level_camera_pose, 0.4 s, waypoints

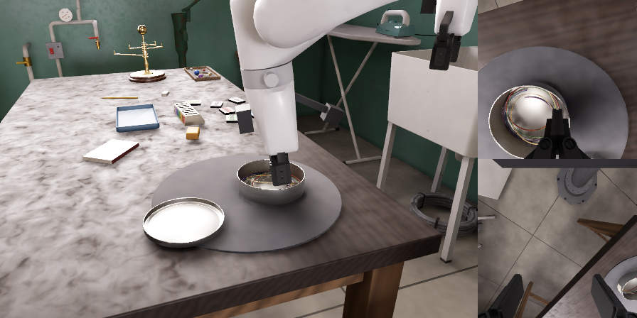R 395 132 740, 0 100 0, -59 0 -81, 89. L 65 277 558, 15 99 1, 5 0 -100, 0. Camera 1155, -1 42 91, 100 1 0
R599533435500600500441500419089 L516569390515599501505500400000

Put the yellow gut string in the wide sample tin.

L516572391515599501505500400000
